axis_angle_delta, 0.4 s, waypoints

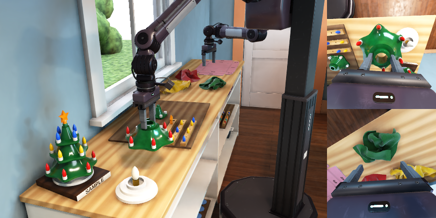R 582 -309 166, 0 0 -100, 0 100 0, 110. L 179 731 194, 0 0 -100, -23 97 0, 51. Base. Camera -533 1470 626, 61 -71 -35, -77 -64 -4

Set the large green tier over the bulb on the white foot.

right position: 0.0 -0.1 0.0; rotation: 0.35 -0.66 0.67 0.1
left position: -1.4 2.7 -0.1; rotation: 0.25 0.46 -0.85 0.8; gripper: 4.1
base: 0.1 0.0 0.0
